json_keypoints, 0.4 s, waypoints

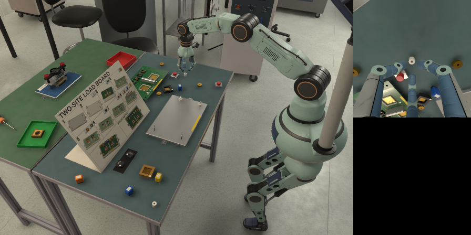R 581 -301 55, -1 1 -100, -40 92 1, 27, tips 0 -22 147, 19 10 147, -18 11 147. Base. Camera 338 1099 987, 15 -71 -68, -98 -21 1
{"arm": {"points": [581.3, -301.7, 175.4, 590.1, -322.5, 55.2, 571.1, -279.3, 55.6], "thumb": [0.0, -21.6, 146.6], "index": [19.0, 10.4, 146.5], "middle": [-18.4, 11.1, 146.7]}, "base": [0.0, 0.0, 0.000]}

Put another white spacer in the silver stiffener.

{"arm": {"points": [581.2, -304.9, 167.8, 591.0, -326.6, 47.9, 571.7, -283.3, 47.8], "thumb": [0.0, -21.1, 146.6], "index": [19.3, 10.5, 146.5], "middle": [-18.4, 11.2, 146.7]}}
